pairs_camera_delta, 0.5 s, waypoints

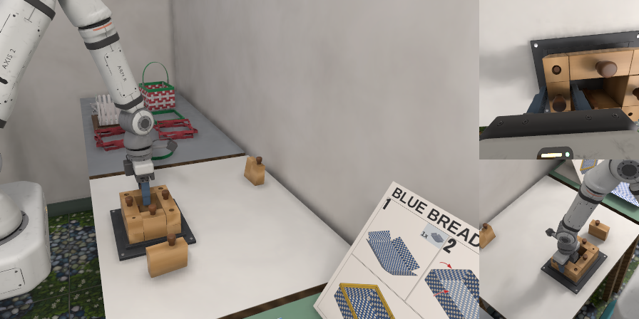R -267 103 1020, -1 91 41, 40 38 -84, 45. Camera 579, 2 -91 -41

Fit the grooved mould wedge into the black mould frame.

position x=+1 y=-29 z=-13 grip=+3
